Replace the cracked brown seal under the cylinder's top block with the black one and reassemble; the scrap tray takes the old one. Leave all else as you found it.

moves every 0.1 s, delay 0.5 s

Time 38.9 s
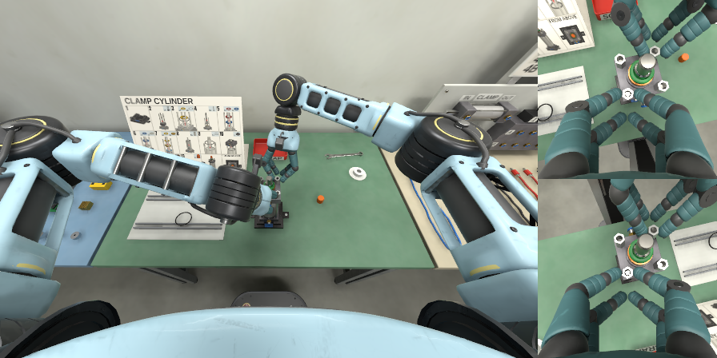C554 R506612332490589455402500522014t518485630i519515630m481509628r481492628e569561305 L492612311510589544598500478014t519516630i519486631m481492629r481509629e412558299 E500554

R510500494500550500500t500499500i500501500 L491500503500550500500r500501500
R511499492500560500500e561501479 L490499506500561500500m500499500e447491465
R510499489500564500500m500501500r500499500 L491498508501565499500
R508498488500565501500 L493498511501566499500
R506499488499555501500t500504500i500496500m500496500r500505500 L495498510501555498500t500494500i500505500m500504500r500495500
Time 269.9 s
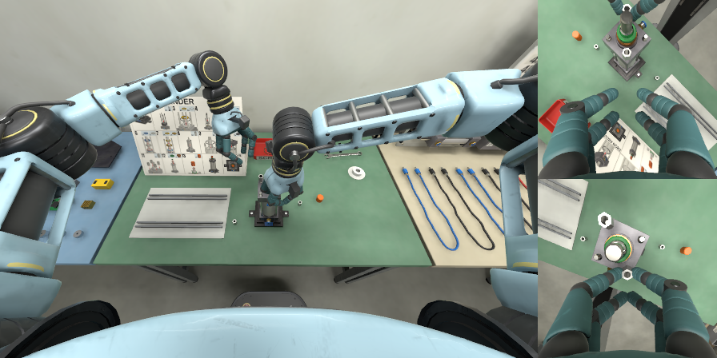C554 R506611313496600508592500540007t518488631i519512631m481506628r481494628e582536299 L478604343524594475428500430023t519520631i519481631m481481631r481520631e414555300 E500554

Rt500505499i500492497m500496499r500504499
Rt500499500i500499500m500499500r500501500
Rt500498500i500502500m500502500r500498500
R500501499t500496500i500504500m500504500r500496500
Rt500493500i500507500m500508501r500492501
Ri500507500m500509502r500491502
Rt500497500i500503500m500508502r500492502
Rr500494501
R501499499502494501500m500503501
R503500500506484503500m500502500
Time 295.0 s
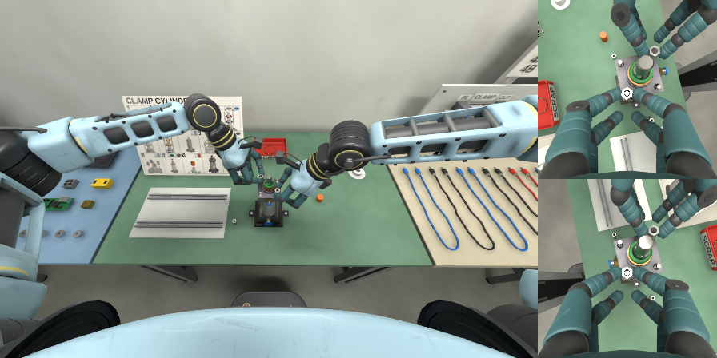C554 R509612316455589510521500598011t519487631i519514631m481513631r481487631e602537287 L488613330544589490478500402011t519513631i519486631m481487631r481512631e400559293 E500554

R496500489500551499500e486495510 L504499508500551500500
R493499489500562500500 L507499509500562500500
R491499490501566501500i500477488m500484491 L510499508500565500500
R489499491501567501500 L511499506500566499500
R490499494502556501500t500508497i500488495m500492496r500508496 L510499504500555499500t500493497i500512495m500509496r500491496
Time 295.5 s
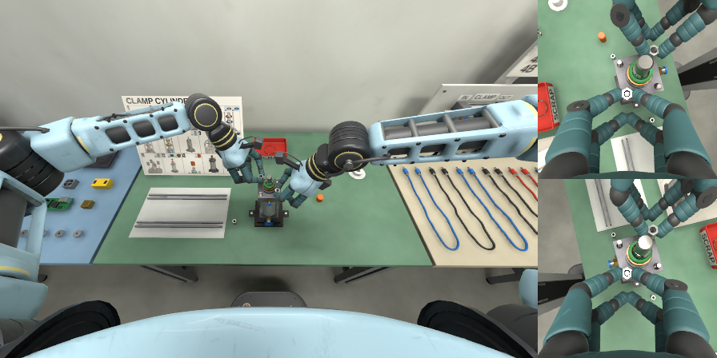C554 R509612316456589512527500596007t519488630i519512630m481506627r481495627e602537287 L488613330543589487472500404007t519511630i519488630m481494628r481505628e401559293 E500554

R493499496t500501500i500501500m500501500r500501500 Lt500499500i500500499m500500499r500499500
Rt500498500i500502500m500502500r500498500 Lt500502500i500498500m500498500r500502500
Rt500496500i500504500m500504500r500496500 Lt500504500i500496500m500496500r500504500
R500500498500501500500t500494500i500505500m500507501r500493501 Lt500506500i500495500m500493501r500508501
Ri500506500m500509502r500491502 Lt500506501i500495501m500491502r500509502
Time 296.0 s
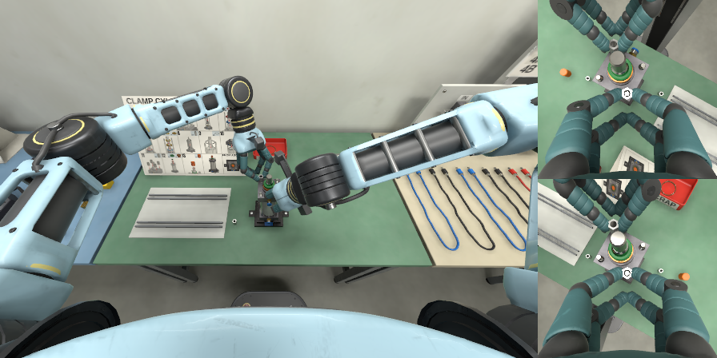C554 R507612313482590540591500541007t519488630i519512630m481505628r481495628e590535295 L491613333518589458409500459007t519511630i519488630m481494628r481505628e422561303 E500554

Ri500503500m500508502r500492502 Lm500492502r500509502
Rm500506502r500494502 L500499498i500499500
Rt500499500m500504501r500496501 Lm500496501r500504501
R501499499500496500500i500500501r500497501 L499499498500497500500e498495500
R504499501500479500500e523498490 L496500497500479500500
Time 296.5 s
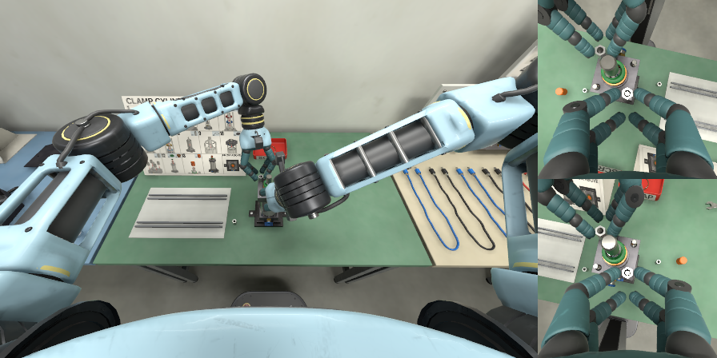C554 R505612312490589544598500522018t519483631i519517630m481511629r481489628e581535299 L492613333510589455402500478018t519517630i519483631m481488629r481511629e431561305 E500554

R508500503500459500500e543499479 L492500495501459500500r500501500
R510500505500444500500e552502472 L489500493500443500500
R510499506500437500500e551505470 L489499490500436500500
R509498508500434501500e541508474 L490498488500434499500
R506498510501437502500t500504500i500494499m500496500r500505500 L493498487499437498500t500495500i500504500m500504500r500495500
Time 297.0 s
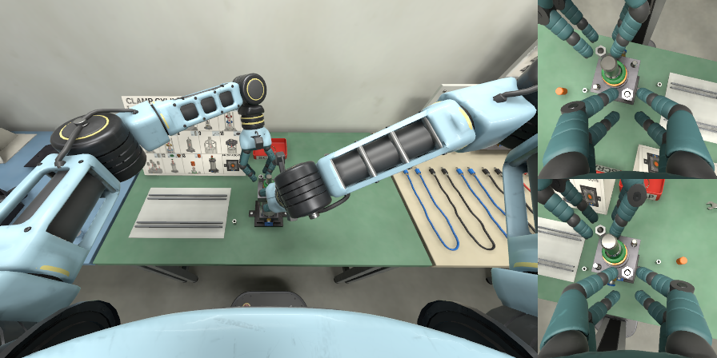C554 R506612312489589544597500524022t519481631i519519631m481519631r481481631e581535299 L492613333511589456403500476022t519519631i519481631m481481631r481518631e431560305 E500554

R503498509501455503500 L495498490499455498500
R501498506501475502500t500504500i500494500m500496500r500505500 L498499494499475498500t500495500i500504500m500504500
Rt500504500i500495500m500496500r500505500 Lt500495500i500504500m500504500r500495500
Rt500504500i500497500m500496500 Li500504500m500504500
Rt500503499i500495498m500496498r500505498 L500499498t500498499i500503499m500503499r500497499
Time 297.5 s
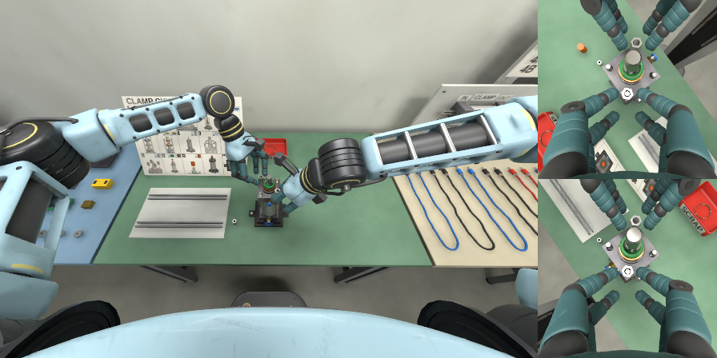C554 R509613314462590522550500587022t519481631i519519631m481519631r481481631e599536290 L489613331538590478450500413022t519519631i519481631m481481631r481519631e409559298 E500554

Rt500508496i500486493m500487494r500513494 Lt500492496i500512495m500511495r500489495
Rt500514493i500477488m500480490r500520489 Lt500486493i500521490m500519490r500481490
R500500498500504500500t500515493i500476487m500481490r500519489 L500499499500504500500t500485493i500524488m500520489r500480489
R499500494500522500500t500515493 L501499503500521500500t500485493i500524487m500517491
R497500490500542499500r500516491 L503499507500542500500r500484491
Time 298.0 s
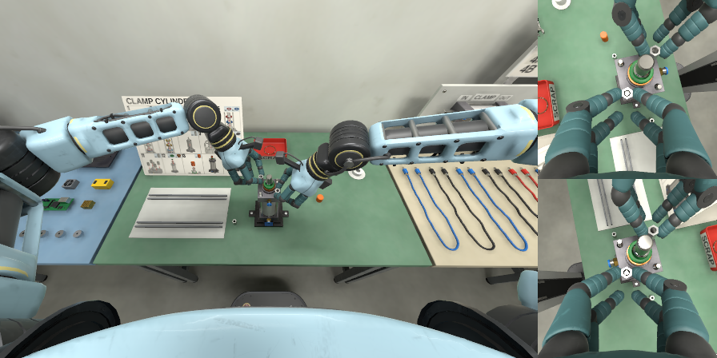C554 R509612316455589510521500598010t519486631i519513631m481513631r481488631e602539287 L488613330544589490479500402010t519513631i519486631m481487631r481512631e400558292 E500554

R494500488500557500500 L506500509500557500500i500524487
R492499489500564500500e461487523 L509500509500564500500
R489499490501566501500e448490529 L511499507500566500500
R488499492501564501500t500511496i500482492m500488494r500512494e440494530 L512499505500563500500t500489495i500518491m500512494r500488494
R491499494502545501500t500504499i500494498m500496498r500504498 L509499502500545500500t500496499i500506498m500504498r500496498
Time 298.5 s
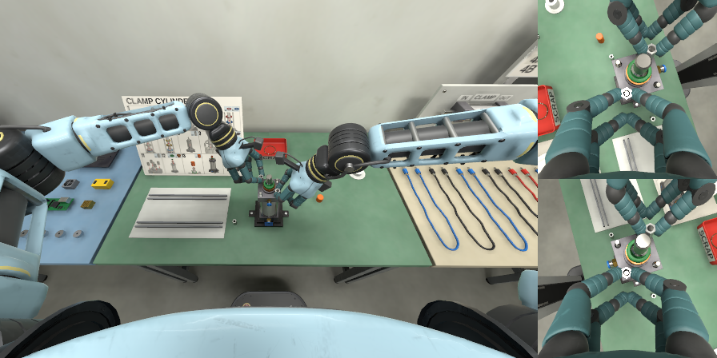C554 R509613316457589515533500594007t519487630i519511630m481506628r481495627e602538287 L488613330543589485467500406007t519511630i519487630m481494627r481505628e401558293 E500554

R495499497501521501500t500499500i500501500m500501500r500499500 L504499499500520500500t500501500i500499500m500499500r500501500
R502499500501487501500t500497500i500503500m500503500r500497500 L498499497501487500500t500503500i500497500m500497500r500503500
R507500502500461500500t500496500i500504500m500504500r500496500 L492499495501461500500t500504500i500495500m500495500r500505500
R510500504500443500500e553504472 L490499493501444500500t500506500i500493500m500492501r500508501e441501482
R510500506500436500500i500504500m500505501r500494501 L489499491500436500500i500496500m500492502r500509502e435497477
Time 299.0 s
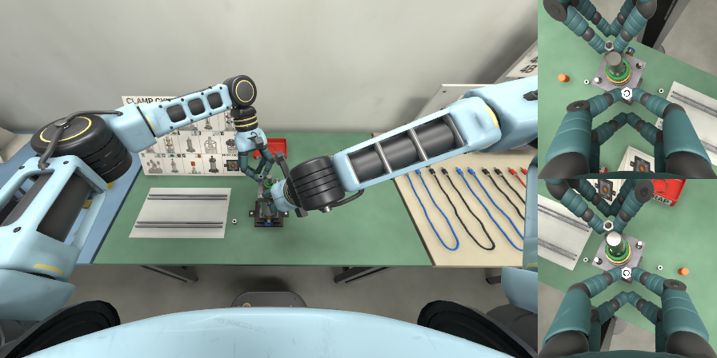C554 R506613313485590542594500534007t519487630i519511630m481506628r481495628e586533296 L491613333515589457406500466007t519511630i519488630m481494628r481505628e425560303 E500554

R509499509500434501500t500499500m500506502r500493502 L490499489500434500500m500493502r500508502
R506498511501438502500t500503501i500496500m500502503r500499503 L492499487500437499500t499496500i500504500m500500502r500500502
R503497509501455502500i500496500r500500502 L495498490499454498500t499496501i500504501r500498502
R501498505501475502500t500504500i500496500r500502501 L498498493r500497501
Rt500501500i500499500m500501500r500500501 Lt500496500i500504500m500504500r500496500
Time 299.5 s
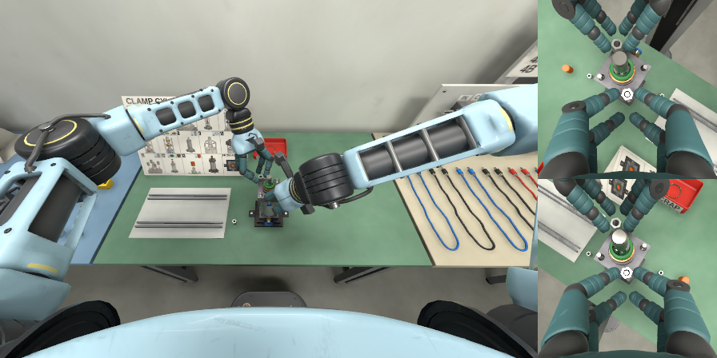C554 R508613313473590535578500562016t519483630i519515631m481510628r481491628e591534294 L490613332527590465421500438020t519517631i519481631m481487629r481512629e420561302 E500554

Rt500505498i500492497m500492497r500508497 Lt500498500m500501500r500499500
Rt500512495i500483492m500483492r500517492 Lt500495498i500508497m500506498r500493497
Rt500517492i500476487m500476488r500524487 L500500499500500500500t500490496i500516494m500514494r500485494
Ri500477488m500482490r500518490 Lt500485493i500524488m500522489r500477488
R500499498500504500500 L500499499500503500500t500485493i500524488m500519490
